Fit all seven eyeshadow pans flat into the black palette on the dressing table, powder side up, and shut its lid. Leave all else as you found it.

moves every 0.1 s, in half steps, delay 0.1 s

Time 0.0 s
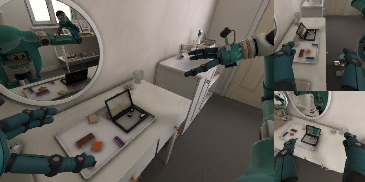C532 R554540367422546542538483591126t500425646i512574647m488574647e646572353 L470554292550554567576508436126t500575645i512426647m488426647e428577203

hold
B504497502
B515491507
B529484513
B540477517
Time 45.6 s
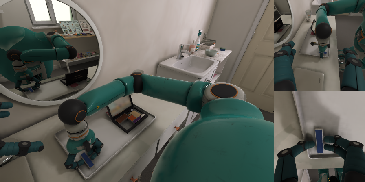C532 R460621319500600500569500572015t500483629i512516630m488516630e505568377 L442554297544555571582508443126t500575645i512426647m488426647e425580208

Rt500503500i500495500m500495500
Ri500495500m500495500
Rt500498500i500500501m500499500
Rt500500499i500499499m500499499
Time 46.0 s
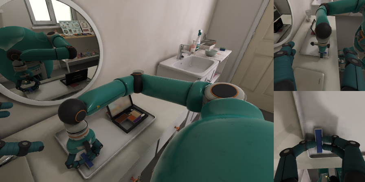C532 R460621319500600500569500572011t500484630i512513631m488513631e505568377 L443554297544555571582508443126t500575645i512426647m488426647e425580208

Rt500502498
R500498500i500499499m500499499
R500496500t500503499i500497499m500497499
R500488500
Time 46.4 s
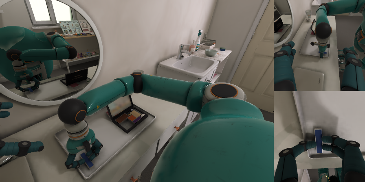C532 R460621319500600500569500573011t500484629i512513630m488513630e505568377 L442554297544555571582508443126t500575645i512426647m488426647e425580208

R500480500t500504499
R507474508t500505498i500497498m500496498
R516474522i500496498
R526480541t500506497m500495498
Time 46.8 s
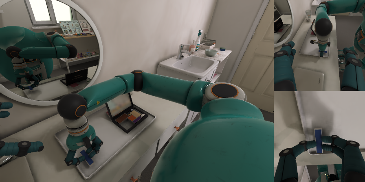C532 R461616321500600500569500572011t500484630i512513630m488513630e506566379 L442554297544554571582508443126t500575645i512426647m488426647e425580208

R539488558500498500500
R549496574
R558498588
R563498595
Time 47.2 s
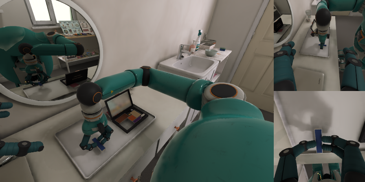C532 R470614333500600500568500573011t500484630i512513630m488513631e515565388 L442554297544554571582508443126t500575645i512426647m488426647e425580208

R565498596
R563500595
R562500596
R563502598e613476540
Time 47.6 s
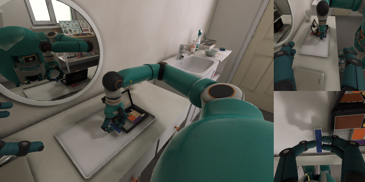C532 R484614354500600500568500573011t500484630i512513630m488513631e536564402 L442554297544554571582508443126t500575645i512426647m488426647e425580208

R565504596
R563504595
R563504592500498500500
R556506584
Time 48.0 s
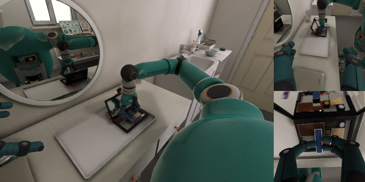C532 R498614375500600500568500573011t500484630i512513630m488513631e561559409 L442554297544554571582508443126t500575645i512426647m488426647e425580208

R546506568
R530504549
R518502529
R509502515
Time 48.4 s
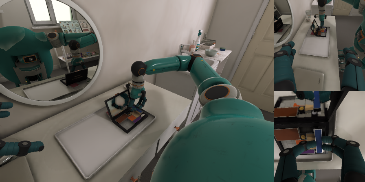C532 R507615388500600500568500574011t500484630i512513630m488513631e578554409 L443554297544554571582508443126t500575645i512426647m488426647e425580208

R504504505
hold
R500502500
hold
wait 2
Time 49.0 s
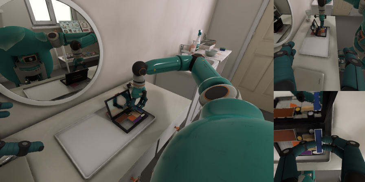C532 R508616389500600500568500574011t500484630i512513630m488513631e580553408 L442554297544555571582508443126t500575645i512426647m488426647e425580208

hold
R500502500t500506496i500496499
R500504503500500497500
R500506503
R500506500
R500506497
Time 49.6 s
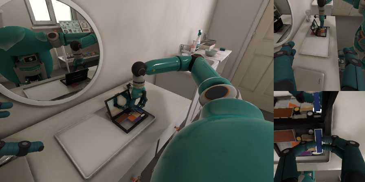C532 R508617389501600500568499574011t500485629i512513631m488513631e579554408 L442554297544555571582508443126t500575645i512426647m488426647e425580208

R501504496
R500504497
R500506500
R499506502
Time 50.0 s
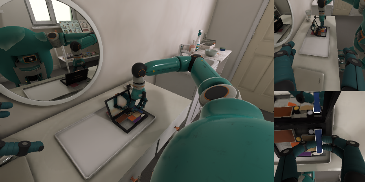C532 R508618389501600500568499574011t500485629i512513631m488513631e579555409 L442554297544555571582508443126t500575645i512426647m488426647e425580208

R499506502
hold
hold
hold
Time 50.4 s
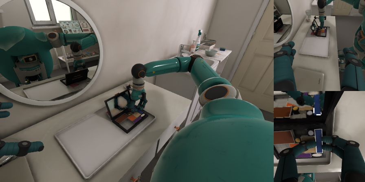C532 R508619389501600500568499574011t500485629i512513631m488513631e579555409 L442554297544555571582508443126t500575645i512426647m488426647e425580208

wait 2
Rt500503498i500498499m500497498
Rt500499500i500499500m500499500
R500502500t500498500i500502500m500502500
Rt500497500i500503500m500503500
Rt500499500i500504500m500504500
hold
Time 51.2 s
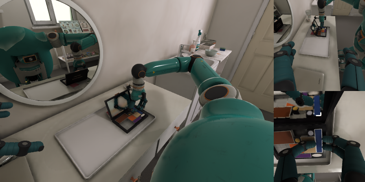C532 R508619389501600500568499574015t500483629i512515631m488515631e579555409 L443554297544555571582508443126t500575645i512426647m488426647e425580208

R500496500i500501500m500501500
R500492500
R500488500
R500488500
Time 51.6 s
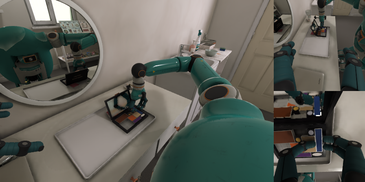C532 R508618389501600500568499574016t500483629i512516631m488516631e579555409 L442554297544555571582508443126t500575645i512426647m488426647e425580208

R502490501
R502494501
R500496500
hold
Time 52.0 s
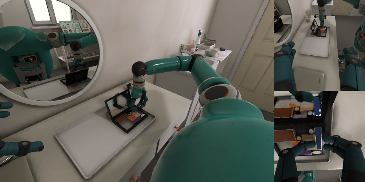C532 R508616389501600500568499574016t500483629i512516631m488516631e579554408 L443554297544555571582508443126t500575645i512426647m488426647e425580208

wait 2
R503500500
R507500498 B503501500
R514500495 B506503500
R518502496 B509504500
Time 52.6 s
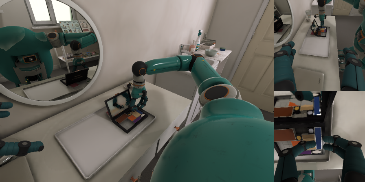C532 R509616389501600500568499574016t500483629i512516631m488516631e579554408 L442554297544555571582508443126t500575645i512426647m488426647e424580208

R522502494 B511505500
R525500494 B512505500
R525500494 B513505500
R525500494 B512505500
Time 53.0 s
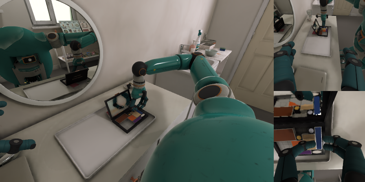C532 R508616389501600500568499574016t500483629i512516631m488516631e579551409 L437554298544555571582508443126t500575645i512426647m488426647e420580209

R522500494 B511504500
R519500495 B509503500
R512500497 B506502500
R506500499
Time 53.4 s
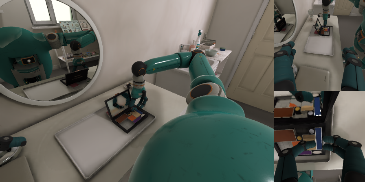C532 R508616389501600500568499574016t500483629i512516631m488516631e578548409 L432554300544555571582508443126t500575645i512426647m488426647e414580211

hold
hold
hold
hold
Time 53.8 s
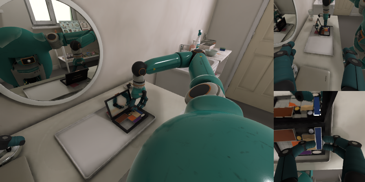C532 R508616389501600500568499574016t500483629i512516631m488516631e579548409 L432554300544555571582508443126t500575645i512426647m488426647e414580211

hold
hold
R510498513500508500500t500494500i500506499m500506499
R521494529500516500500t500485500i500514499m500515499
R533490549500524500500t500481506i500522509m500522509
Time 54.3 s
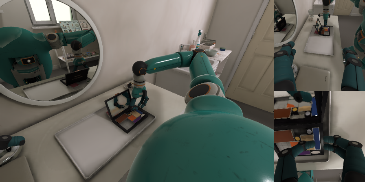C532 R510616391501600500570499571022t500480629i512519631m488519631e580548408 L432554300544555571582508443126t500575645i512426647m488426647e414580211

R540488566498530499500t500482513i500517512m500517512
R538486585500536497500t500488512
R525484598499538494500i500506506m500506506
R489484598496526489500
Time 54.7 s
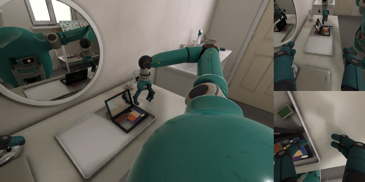C532 R518612409503600499587498550064t500458642i512540643m488540643e589540404 L432554300544554571582508443126t500575645i512426647m488426647e414580211

R451488586492512484500t500499501
R415496548489492479500e376578543
R395502505486476476500
R391504464484468478500
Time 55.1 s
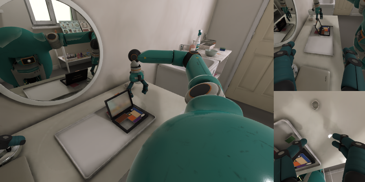C532 R503611420518598490585490552067t500457643i512542645m488542645e566554412 L432554300544555571582508443126t500575645i512426647m488426647e414579211

R398506439483466479500t500499500e360526498
R411506423482466481500e371496486
R422504414482468481500e386484477
R434506408482472484500e398482471
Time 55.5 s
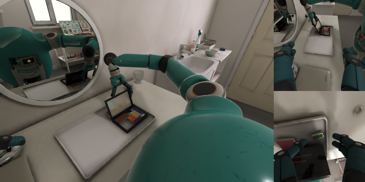C532 R484613405535592483568488572068t500457643i512542645m488542645e538556409 L432554300544555571582508443126t500575645i512426647m488426647e414580211

R446506407481476485500e409478467
R460506418484482488500e423476468
R472506435487488490500e445478473
R483502456492494494500e466484481
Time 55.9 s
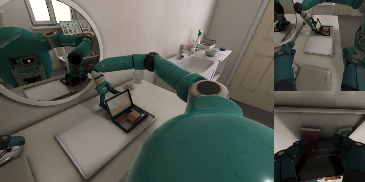C532 R475614388547586478556491582068t500457643i512542645m488542645e521552403 L432554300544555571582508443126t500575645i512426647m488426647e414580211

R491500475494496498500e485492491
R497502490e492500497
R498502496500500500500e498500499
Re498496499
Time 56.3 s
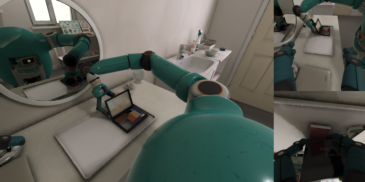C532 R474614385548585477555492583068t500457643i512542645m488542645e519551401 L432554300544555571582508443126t500575645i512426647m488426647e414580211

hold
hold
hold
hold
R504510501
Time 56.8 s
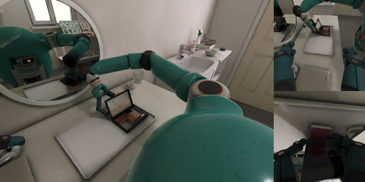C532 R474614384548585477555492583068t500457643i512542645m488542645e518550401 L432554300544555571582508443126t500575645i512426647m488426647e414580211

R508518499
R510520497
R508518496
R507516498
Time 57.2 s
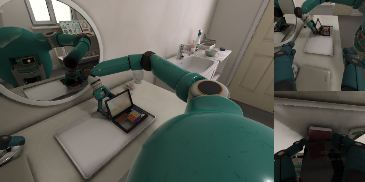C532 R475618384548585477555492583068t500457643i512542645m488542645e520552402 L432554300544555571582508443126t500575645i512426647m488426647e414580211

R506512499
R504510498
hold
hold
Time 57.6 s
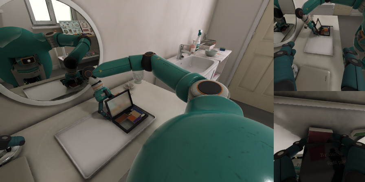C532 R476619384547585477555492583068t500457643i512543644m488542645e520552402 L432554300544555571582508443126t500575645i512426647m488426647e414580211

Rt500502496i500495494m500496494
Rt500508492i500488486m500488486
Rt500512487i500487487m500489487
Rt500511490i500489492m500490492
Rt500506499i500502503m500504503
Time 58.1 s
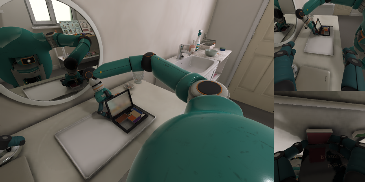C532 R476620383548585477555492583048t500465633i512531632m488530632e520553402 L432554300544555571582508443126t500575645i512426647m488426647e414580211

Rt500497508i500502504m500504504
R500502500m500503504
Rt500497505i500497497m500497497
R502504501t500504497i500496496m500496496
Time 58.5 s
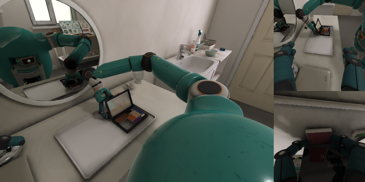C532 R476620383548585477555492583051t500464639i512533635m488532635e520553402 L432554300544555571582508443126t500575645i512426647m488426647e414580211

R502506501t500505495i500496495m500496495
R500508500t500506495
R499506502t500507494i500495498m500497498
R499504502t500506496
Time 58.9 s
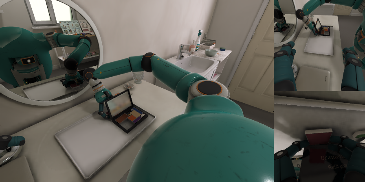C532 R476621383548585477555492583047t500466634i512532630m488528630e520553402 L432554300544555571582508443126t500575645i512426647m488426647e414580211

Ri500494500
Rt500505498
Rm500499500
hold
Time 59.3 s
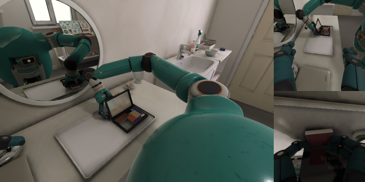C532 R476621383548585477555491583046t500466632i512532631m488526629e520553402 L432554300544555571582508443126t500575645i512426647m488426647e414580211

R499498502
R497494500
R486494495t500506497i500493499m500499500
R477496484
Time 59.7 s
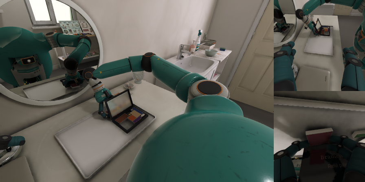C532 R476620384548585477555491583044t500467632i512532631m488526629e520553402 L432554300544555571582508443126t500575645i512426647m488426647e414580211

R464500472t500503499
R454500464t500503499i500492498
R445502457
R443502453
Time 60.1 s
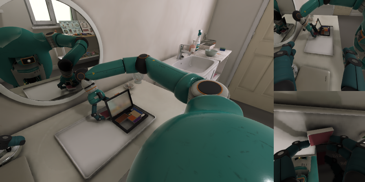C532 R466619376548585477555491583043t500468631i512532632m488525629e510555396 L432554300544555571582508443126t500575645i512426647m488426647e414580211

R448502457
R459502465
R474502478
R485502486
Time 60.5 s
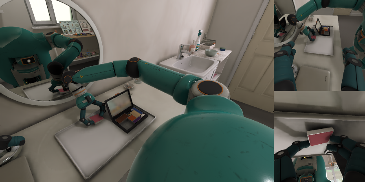C532 R457619370548585478555491583043t500468631i512532632m488525629e502556390 L432554300544555571582508443126t500575645i512426647m488426647e414580211

R495506494
R501510496
hold
hold
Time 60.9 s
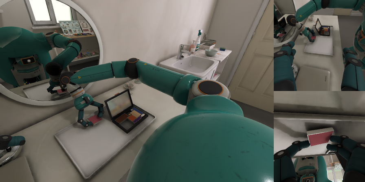C532 R456620369548585478555491583043t500468631i512532631m488525629e501556388 L432554300544555571582508443126t500575645i512426647m488426647e414580211

Rt500502499i500494499
Rt500501500i500498500
Rt500499501i500500502m500501500
Rt500498502i500502504m500502500
Rt500496505i500502505m500504500
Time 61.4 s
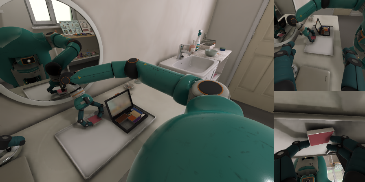C532 R456620368548585478555491583045t500467632i512533631m488526629e501556388 L432554300544555571582508443126t500575645i512426647m488426647e414580211

Rt500498503i500502505
Rt500500501i500501505
hold
Ri500499503
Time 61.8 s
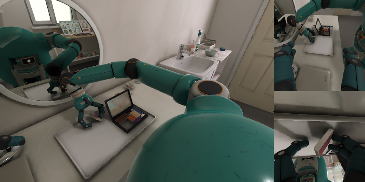C532 R456620368548585478555491583050t500466634i512537636m488529629e501557388 L432554300544555571582508443126t500575645i512426647m488426647e414580211

hold
hold
R499500502
R496494502i500499501
R494486505
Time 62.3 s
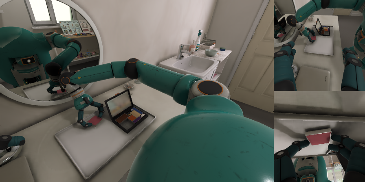C532 R456620368548585478555491583049t500466634i512537638m488529629e500556388 L432554300544555571582508443126t500575645i512426647m488426647e414580211

R492482507t500499500i500498498m500505504
R495488504i500499497m500506505
Rt500498500
hold
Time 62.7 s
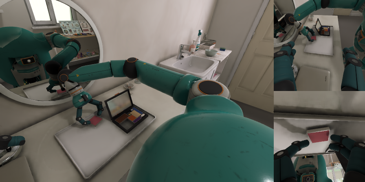C532 R454617369548585477555491583051t500466634i512535636m488533633e500555387 L432554300544555571582508443126t500575645i512426647m488426647e414580211

Rm500501501
R500500500500500503500t500501497i500498497m500499498
R500496500503498512500t500503498i500498500m500498500
R500492500509494525500t500501498i500498498m500499498
R500488500515488542500t500501500i500499500m500499500
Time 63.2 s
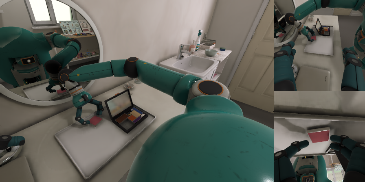C532 R454617369543588479554493584050t500466632i512534634m488533634e503553390 L432554300544555571582508443126t500575645i512426647m488426647e414580211

R498488499518482555500t500503499i500497499m500497499e569454551
R500492500519480553500t500500499i500500499m500500499
R501500498517482544500
R506504499511492529500
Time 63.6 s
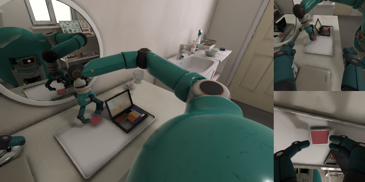C532 R453615370510599496544499590047t500467631i512532633m488532632e517546400 L432554300544554571582508443126t500575645i512426647m488426647e414580211

R511508499505502514500
R508508499
R502506501
R500504500500502500500
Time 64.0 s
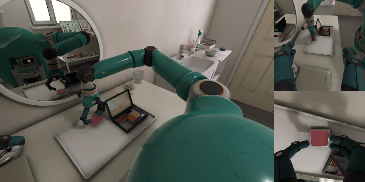C532 R454616369500600500543500590049t500466631i512533632m488533632e520545401 L432554300544554571582508443126t500575645i512426647m488426647e414580211

R500502500
hold
hold
hold
R500506500500506500500
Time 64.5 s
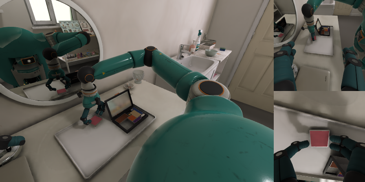C532 R454617369500600500544500590049t500466631i512533632m488533632e520546401 L432554300544555571582508443126t500575645i512426647m488426647e414580211

R500514500500512500500
R500518500500510500500
R500514500
R500510500
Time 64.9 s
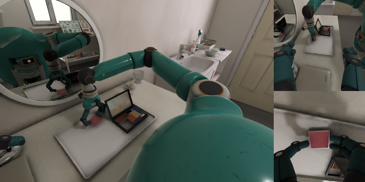C532 R454619369500600500549500587049t500466631i512533632m488533632e520547402 L432554300544555571582508443126t500575645i512426647m488426647e414580211

R500508500
hold
hold
hold
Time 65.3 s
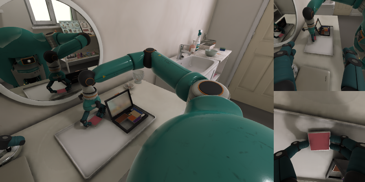C532 R454621369500600500549500587049t500466631i512533632m488533632e520548402 L432554300544555571582508443126t500575645i512426647m488426647e414580211

Rt500504499i500495499m500495499
hold
Rt500501500i500500499m500496499
Ri500501500m500501500
Rt500502500i500499500m500499500
hold
Rt500503498i500498498m500498499
R502500501
